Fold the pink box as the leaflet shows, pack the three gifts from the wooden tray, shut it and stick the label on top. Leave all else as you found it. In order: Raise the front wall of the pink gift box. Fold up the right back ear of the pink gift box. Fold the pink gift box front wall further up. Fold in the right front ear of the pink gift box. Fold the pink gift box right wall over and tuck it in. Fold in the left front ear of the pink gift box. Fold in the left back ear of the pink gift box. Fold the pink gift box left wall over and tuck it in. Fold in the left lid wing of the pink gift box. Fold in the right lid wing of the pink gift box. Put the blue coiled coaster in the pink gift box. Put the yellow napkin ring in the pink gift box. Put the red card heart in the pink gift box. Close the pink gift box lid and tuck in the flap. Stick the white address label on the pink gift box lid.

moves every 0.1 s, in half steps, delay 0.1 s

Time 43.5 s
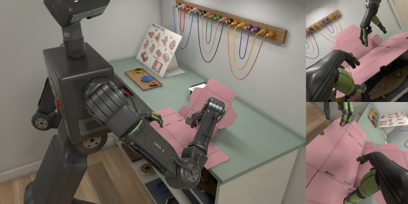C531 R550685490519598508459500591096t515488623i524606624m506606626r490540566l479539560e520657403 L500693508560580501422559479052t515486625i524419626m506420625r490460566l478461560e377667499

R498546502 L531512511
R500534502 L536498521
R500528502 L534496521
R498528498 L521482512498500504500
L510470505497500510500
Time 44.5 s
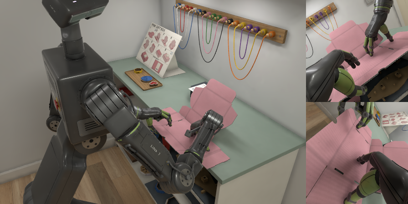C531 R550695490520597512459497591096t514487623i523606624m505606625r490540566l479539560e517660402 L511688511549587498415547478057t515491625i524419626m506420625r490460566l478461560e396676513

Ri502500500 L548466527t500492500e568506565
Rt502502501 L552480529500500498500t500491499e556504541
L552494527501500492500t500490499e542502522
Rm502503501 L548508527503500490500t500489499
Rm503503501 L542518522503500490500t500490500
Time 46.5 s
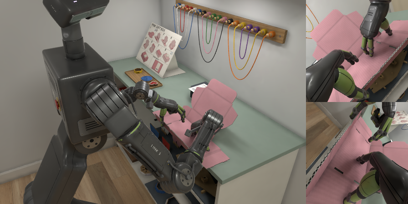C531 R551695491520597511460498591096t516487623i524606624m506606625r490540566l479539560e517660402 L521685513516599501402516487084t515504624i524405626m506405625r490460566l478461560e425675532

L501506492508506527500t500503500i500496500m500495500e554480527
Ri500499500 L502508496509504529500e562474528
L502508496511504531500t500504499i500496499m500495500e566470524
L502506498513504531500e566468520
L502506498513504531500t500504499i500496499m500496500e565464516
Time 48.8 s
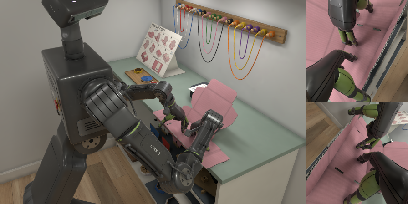C531 R550695490520597511459498591096t515487622i523606624m507608625r490540566l479539560e517660402 L520691511471594518404471493096t515512623i523397625m507394625r490460566l478461560e453659545

Ri501487503m503498501 Lm499498501
Ri501487503m503498501 Li504491496
Ri501486504
Rt503505501 Lm499500500
Li505491497
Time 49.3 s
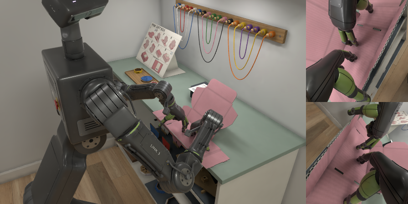C531 R550695491520597512459498591096t515487622i523605624m507606625r490540566l479539560e517660402 L520691511471594518404472493096t515512623i524395624m506393626r490460566l478461560e453659545

Li504492497
Ri501487503
hold
Li502496498
Rm501498500 Li501498499m500499500
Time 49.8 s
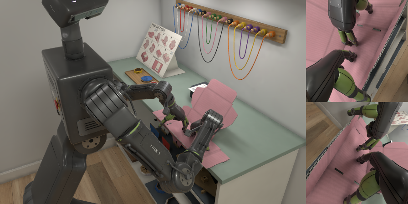C531 R550695491520597512459498591096t515488622i523604625m507606626r490540566l479539560e517660402 L520691511471594518404472494096t515512623i526389622m506394625r490460566l478461560e453659545

Rt504504501 Lt500501500i501500500m501499500
Li500501500
Li499504501
Rm500499500 Li499506502
Ri502487503 Li498510504
Lt500498501i497513505
Li497514505
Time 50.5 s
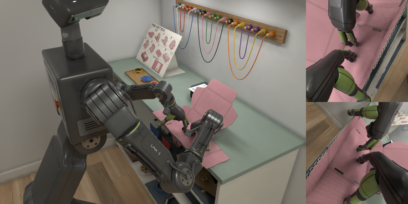C531 R550695491520597511459498591096t515487622i523604625m507606625r490540566l479539560e517660402 L520691511471594518404472494096t515514622i526390622m506394625r490460566l478461560e453659545

R500514496494502501500m499499501 L493522505t500497501i497516504m501498500
R500492500494504501500i503487503 L493526507i497517504m502498500
R502456502494504499500 Lt500497501
R502418502t499503502i501491502m500496500 L489528509i498515504m501497500
R500404502500502500500t497498500i499508498m500500499 Lt501494502
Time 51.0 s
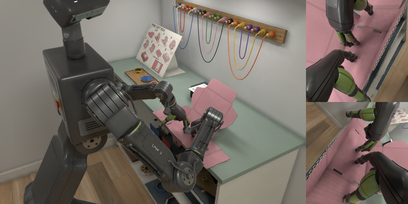C531 R550691491519598509461499592093t518491623i525593628m507605626r490540566l479539560e518659402 L521691510472594517404472495096t514515622i524394624m507395625r490460566l478461560e453659545

R500414498500504502500t497501501i498511498m500497499
R502436484504514504500i498509498 Lt502493502
R505464470509524509500t499503501i499502499m500499500
R506482460513530511500t500506501i500498500m500498500r500500499 Lt502494502
R506490458515532511500t500521503i500491502m500490501r500500498l500500498e466516455 Lt502494502m500496499
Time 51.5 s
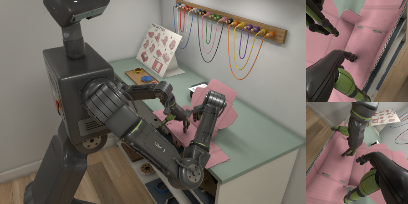C531 R551672487517598510471495596094t515492624i523601626m507602625r490540566l479539560e522654399 L521691510472594517404473495096t514513623i524394624m507394626r490460566l478461560e453659545

R504492458513530511500t500503500i500496500m500495500r499500500l500499500e462516456
R504494460513530511500t500500499i500497499m500495500r500500501l500500501
R506494460513532511500t500499498i500495499m500496500r500500501l500500501
R506494460513532511500t500500499i500497499m500495500
R504496462513532511500t500507499i500496500m500495500
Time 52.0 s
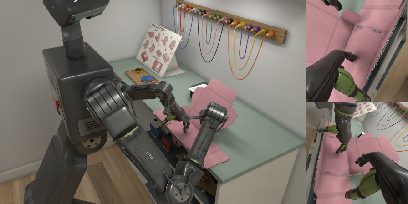C531 R552669475510598519502480598078t515501625i524593626m506594625r490540566l478539560e512658387 L521691510472594517404473495096t515513623i524394624m507393625r490460566l478461560e453659545

R499502466513532511500t500503500i500496500m500495500
R491510471515530507500t500504500i500495500m500495500 Lm500498500
R484516474520528502500t500504500m500495500
R480522480522526498500i500496500m500495500
R473526483522526498500t500504500i500495500m500495500 Lt502493501
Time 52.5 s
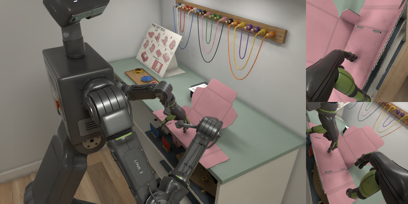C531 R551671466510594532532467589064t515507625i523586625m506586626r490540566l478539560e497662376 L521691510472594517404473495096t515513623i524394624m507393625r490460566l478461560e453659545

R471530485522528498500t500504500i500495500m500495500
R471532485522528498500t500504500i500495500m500495500 Lt502495501
R469534489520524496500t500504500i500496500 Lt501498500
R466538497518520496500t500504500e396508514
R465538511515514495500t500508499i500496500m500495499r500500499l501500499e416506518
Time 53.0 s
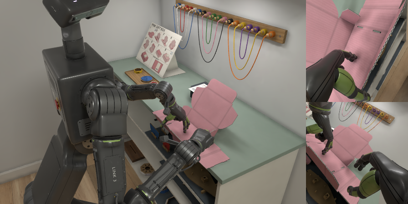C531 R544678461522585547551449569051t515513625i523579626m506578626r490540566l478539560e468668374 L521691510472594517404473495096t516509623i524394624m506393625r490460566l478461560e453659545

R463536527508506497500t499500500i500499500m500499500r500501500l501500500
R473524528504502498500t499500500m500501500r500501500
R488510517t500498500r500500501 Lm500499500
hold
R502500504500498500500 Lt499500500m500499500
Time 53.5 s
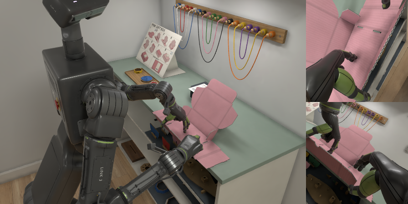C531 R536686465528581552554442561046t515516624i523577626m506577625r490541566l479539560e454669378 L521691510473595517404473495096t517508623i523394624m506393625r490460566l478461560e453660545

Li499514503m500499500
Lm500499501
Rr500500499
hold
hold
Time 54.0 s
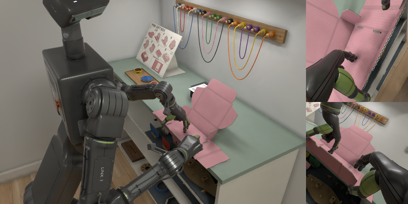C531 R536686465527580553554442561047t515516624i523577626m506578625r490540566l479539560e454669378 L521691510473595518404473494096t516509623i523396625m506394626r490460566l478461560e453659545

R504502504 Li500512503
hold
Lt499502500
Lt499503500m499499500
Lt499503500
hold
R503500510
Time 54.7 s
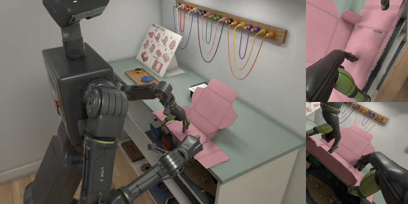C531 R537686465527580553553442561047t515516624i523577626m506578625r490540566l479539560e455669378 L521691510473595518404473494096t515513623i523399626m507393626r490460566l478461560e453659545

R505502529500500500500 Li501509502
R514502542502500500500
R532498541502498502500
R543492538501496506500m500499500 Lt500498500i501510502
R538486542503494510500t500501500 Lm499500499
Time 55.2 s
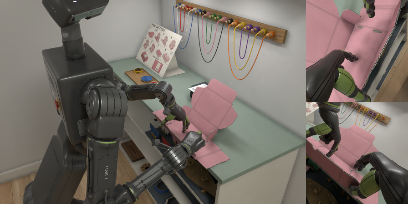C531 R541686473526580554553442561048t515515624i523577626m506578625r490540566l479539560e458672385 L521691511473595518404473494096t515513623i523399626m506393626r490460566l478461560e453659545

R524484544502492516500t500503500i500499500
R510486545498492524500t500514498i500493499m500494498r500500499l500500498 Lt500501500
R502490542495492530500t502526495i499488498m500489497r500500497l500500497e544510548 Lm501500500
R494494540495490532500t504537489i499483496m499484495e542506542
R489498535495488534500t504529490i499485496m499485496r500500497l501500497
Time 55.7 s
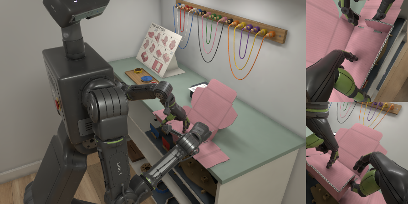C531 R544683484505584554560454566022t515531622i523568624m506569623r490540564l479539558e472676396 L521691511473595517404473494096t515512623i524400626m506393625r490460566l478461560e453659545

R483502531493488533500t499482505i501507502m500506503r500500502l500500502
R477506528491488533500t498469510i501510504m501509505r500500502l500500502
R469510527491490533500t498472508i501509503l500500503
R470510521491490527500t500486502r500500502
R481506512495494516500t500493500
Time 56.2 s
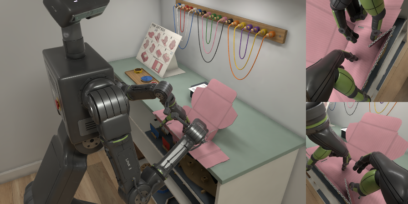C531 R537685491472584547563479575034t514521625i524570626m506570626r490540565l479539559e483676403 L521691511473595517404473494096t515513622i524400626m507393625r490460566l478461560e453659545

R500498500500500500500 Lt500499501
R517488486503508484500t501498500
R525482474504512474500i500501500m500502500 Lt500498501
R525484470503514472500t501500500 Lt500496501i500509502
R521488468501516472500t501499500i500503500m500503500 Lt500495501
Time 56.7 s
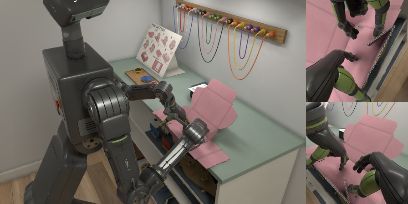C531 R539682488482586549564472572039t515517625i524570626m507571626r490540566l479539559e482676402 L521691511473595517404473494096t515515622i524400626m507393625r490460566l478461560e453659545

R516492463498520474500t501500500e453504484
R514492459494520475500i500503500m500503500e451504487
R516492459492520477500t500502500i500502500e461500484
R522492458490522479500t500501500i500503500m500503500e472496481 Lt499499500
R526492456488522479500 Lt499498500
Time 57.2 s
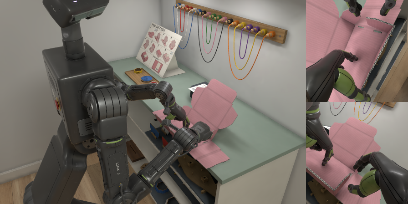C531 R546680475515588545568458560042t516518625i524575626m507575626r490540566l479539559e470676395 L521691511473595517404473494096t515510623i523400626m507393625r490460566l478461560e453659545

R523492464488518483500 Lt500498500
R514496483493510491500 Lt500498500
Lt500501501
Lt500503500
R500500502 Lt500503500
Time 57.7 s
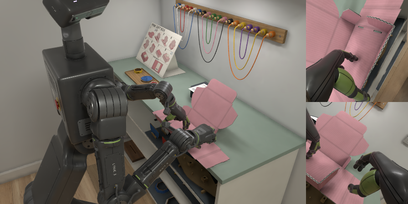C531 R550679470526589538570456556043t516518625i524576626m507576626r490540566l479539559e467676395 L521691511473595517404473494096t515511623i523400626m507393625r490460566l478461560e453659545

Li500509502
Rt499499500i500501500m500501500
R495504485499506494500t499498500i500502500m500502500e480494480
R485512462498516484500i500501500m500501500e445488461 Lt500498501i500509502
R480518452500520478500t500496500i500503500m500503500e422482456 Lt500497501
R480522452500520476500t500499500i500501500m500501500e419476464 Li500508501
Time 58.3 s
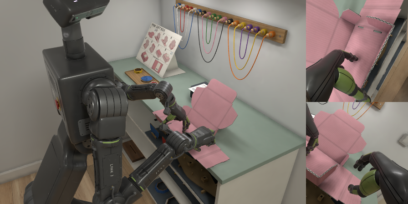C531 R548681464535587535570451551047t515516625i524578626m507578626r490540566l479539559e457673388 L521691510472595517404473494096t515514622i523400626m507393625r490460566l478461560e453660545

R485532462500516482500t500498500i500502500m500502500e434478478 Li500508501
R492548477499508490500 Lt500497501
R499562488498504496500
R503570494i500501500 Li501510503
R514552503 Li501511503
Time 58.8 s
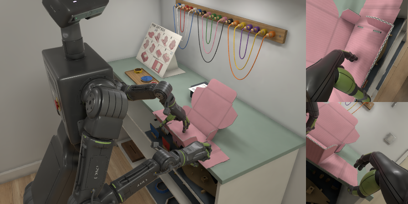C531 R546693455548582531569442544051t515514625i524580626m507580626r490540566l479539559e446670385 L521691510472595517404473494096t515512623i523398625m507393625r490460566l478461560e453659545

R531520515 Li501510503
R542500522 Li501510502
R542498522t500499500m500501500 Li500509502
R529486517 Li501508502
R513468509t500498500i500502500m500502500 Li501507501
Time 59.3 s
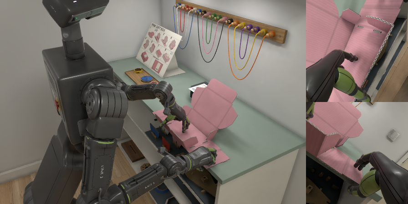C531 R554697459548582531569443544052t515514625i524580626m507580626r490540566l479539559e455673389 L521691511472594517404473494096t515512623i523399626m507393625r490460566l478461560e453659545

R512460505502508502500t500497500i500503500m500502500
R520460504505518507500m500502500e502512538 Li501506501
R524468500509522513500t500498499i500503500m500503500e508512539 Li501506501
R524474496514524517500t500499499i500503500m500503500e513510533 Li501507502
R520480496518524520500e513508527 Li501508502
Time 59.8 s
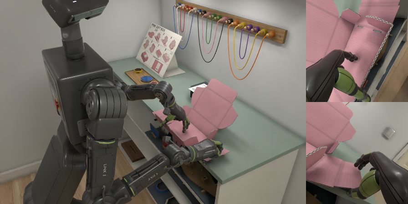C531 R558689459547583529576445535062t515506625i524583626m507583626r490540566l479539559e456675395 L521691511472594517404473494096t515512623i523398625m507393625r490460566l478461560e453659545

R516484496518524522500i500503500m500503500e514506525 Lt500499500i500509502
R514488497520520522500e519504516
R514490499520516522500t500502501i500502500m499503500e528504501 Li501510502
R514494499522508524500i499502500e540500478 Lt500501500
R514496501524502526500t501502501i500503500m500503500e552494457 Lt500502500i501511503
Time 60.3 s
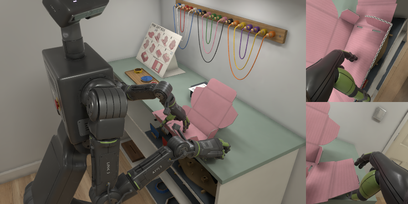C531 R561685457536586536590458510069t514503624i524587626m507587626r490540566l479539559e460677399 L521691511473595518404473494096t515510623i523398625m507393625r490460566l478461560e453659545

R514500503526498527500i500502500e550490455
R511502507526494527500t502503501i500502500m500503500e541490468
R509504509526494527500e534492479 Lt499499500i502511502
R509506509526496527500t502502501i500503500m500503500
R507510511528492523500 Li503510502
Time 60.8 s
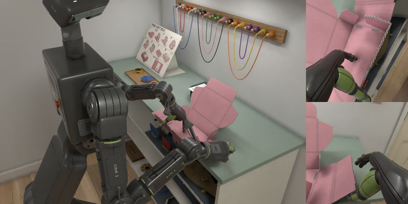C531 R562686459513581558598481505076t514500624i524591626m506591626r490540566l479539559e473674390 L521691511472594518404473493096t515514622i522397625m507393625r490460566l478461560e453659545

R505512513531488515500t503502501i500503500m500502500 Lt499497501
R501516514531486509500 Li503511502
R498520516534486505500t502498500i500502500m500502500 Lt500496501
R496520522532486503500t501497500
R495520528530484503500t500495500i500503500m500503500 Lt500496501i503511503
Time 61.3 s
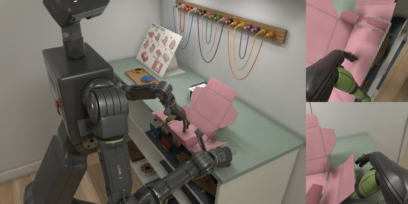C531 R562689463497563578599490512077t516502625i524594626m506594626r490540566l479539559e476671383 L521691511472594518404473493096t515514622i523397625m507393625r490460566l478461560e453659545

R494518538524482500500t500495500 Li503512503
R493516548520482498500t500494499i500503500m500503500 Lt500495502
R499496554506478501500 Lt500495501
R509472551487476505500t500497499 Lt500497500
R511472531484482504500t499500500 Lt500499500
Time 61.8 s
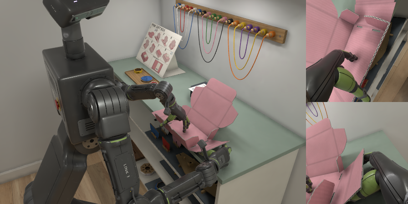C531 R560692473482547586595487527089t516494624i523598626m506598626r490540566l479539559e485670383 L521691511472594518404473493096t515512622i523397625m507393625r490460566l478461560e453659545

R505486513t499501500 Lt500501499
Rt500502501 Lt500503499
Rt501503501
R500498502
Rt502503501
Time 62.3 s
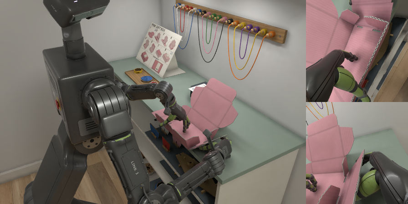C531 R561689477474553581593491536090t514494624i523599626m506598626r490540566l479539559e492667383 L522691511472595518404473493096t515516620i524398625m507393625r490460566l478461560e453659545

R505498507498500500500t501508502i500496501m500497500r500501498l500500499
R526492525490500501500t501516502i500492501m500493500r500500497l500500497
R546486541482500502500t502525501i499488501m500488499 Lt499500500
R552486545480498504500t504528499i499488501m500487499r500500497l501500497 Li502511502
R542488542482494504500t504516498i500492500m500493499r500500497l501501497
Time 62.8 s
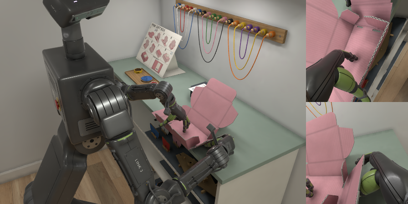C531 R567687481473558577593494537068t512508626i523591627m506591626r491540564l479539557e499666387 L522691511473595518404473493096t515516620i524398625m507393625r490460566l478461560e453659545

R527490537489482507500t503477497i501510498m500510500r500500502l500500502
R513494533495472510500t503477498i501503498m500503500r499501504l500499503 L484528504500502516500
R501496532499466510500t504468497i501510499m500510501 L485528507502508516500
R493494529501466510500t505479496m500505500r500500502l500500502 L485528509503514514500
R486492521505470507500t505484497 L485528511503516514500
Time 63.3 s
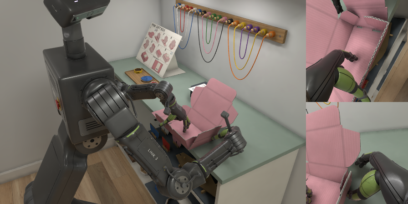C531 R573686491455562564584504555076t513500624i524590626m506591625r490541565l479539558e515660400 L522691511473594518404473495096t515517620i523399625m507393625r490460566l478461560e453659545

R477490512510476501500 L485526513502516516500
R460486500517486492500t504500500 L487526513502516516500
R445484491524496484500t501512503i500499500m500498500r500500499 L487528513503516514500
R439486486521506488500t500520504i499496500m500495500r500500497l500500498 L485528513503516514500
R445490491515512495500t500524504i499493501m500492500l501500497 L485528513503516514500i503509502
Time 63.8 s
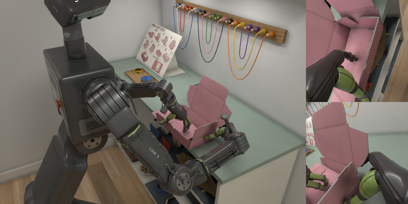C531 R564683492445556562572494569093t516488622i524596626m506596625r490540566l479539559e513662401 L523691513476594523404473509096t515517620i523400626m507393625r490460566l478461560e452658548

R468494497t501514502i500496501m500495500r500500497 L487528513503516514500
R488498503502504500500i500496500m500496500r500500497l501501497 L487528513503516514500
Rt503502500i500497500m500499500 L489528513503516514500
R497502506t503500500i500499500m500501500r500500497l500500498 L489528513505516513500
Rm500501500r499501498l500501499 L487528515505516513500
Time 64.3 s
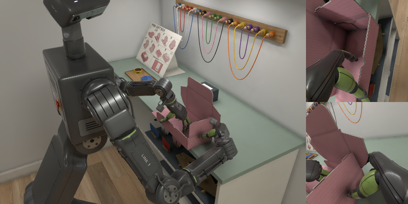C531 R557681490450553568575487565070t512504625i523591626m506589625r491540561l479540555e505666395 L523691515479594526406473523096t516517620i522402626m507393625r490460566l478461560e451656551

Rt503500500r499501499 L487528515505516515500t497498500i504507501
Rt503499500r500501501l500500501
Ri501500499r500500502l500499502
Rt503499500r500500503l500499502 Li505508502
Rl500500502 Lt495497501i505509502
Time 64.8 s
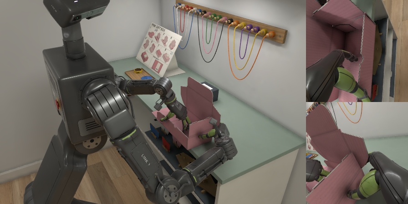C531 R557681490450553569575487565072t512504625i523591626m506589625r490541561l479540555e505666395 L523691516482594528409473531096t517518619i522401626m507393625r490460566l478461560e450656553

Ri500499500r500500502
Lt494497501i505508501
Rl501499501 Li505508502
Rr500500501 L485528507503500512500t493497501
L485528507503496514500
L485528505505496515500
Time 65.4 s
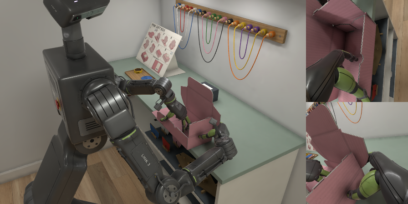C531 R557681490450553569575487565073t512503624i524591625m506589625r490540564l479539558e505666395 L523691516482594528408473529096t515517620i523401626m507393625r490460566l478461560e450656553

L485528505505496515500i505507501
L486528503503494514500i505506501
hold
L486528503505498513500i505505501
Lt499499501
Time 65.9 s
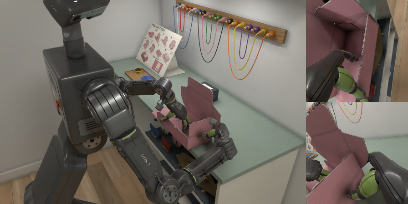C531 R557681490450553569575487565073t512503624i524591625m506589625r490540564l479539558e505666395 L523691516480594526407473524096t512517620i524401626m507393625r490460566l478461560e450656552

hold
L485528505t501499500
Lt501500500i504504501
Lt502500500i503504501
hold
L486528503505498515500t502500500i503503500
L486528501505496515500
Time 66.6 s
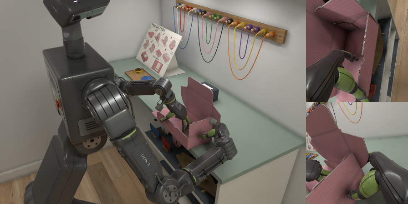C531 R557681490450553569575487565073t512503624i524591625m506589625r490540564l479539558e505666395 L523691516480594526407474524096t513516620i524401626m507393625r490460566l478461560e450656552

L486528501505494515500
L484528500503494514500t501499500i503503501
L484528500503494512500
L484528500505494513500i503504501
L486528503
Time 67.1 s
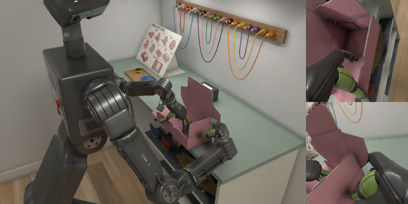C531 R557681490450553569575487565073t512503624i524591625m506589625r490540564l479539558e505666395 L522691515478594524405473519096t515517620i523401626m507393625r490460566l478461560e451657551

hold
Li503504501
Li503505501
hold
Lt499500500
Li502506501
hold
R498500504498502502500 Li502507502
R496494502491502513500
R494488501485500527500
